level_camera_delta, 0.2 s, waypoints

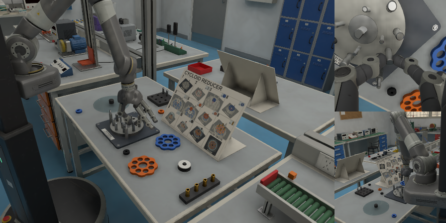R -150 642 1057, 8 100 2, 97 -7 -23, 8, tips 0 -18 175, 30 100 175, 0 13 178, -30 102 174. Base. Camera 722, 1 48 87, 100 -2 0

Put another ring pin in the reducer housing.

R500504500500500500492t500511496i500500500m500483493r500507495 B500500500
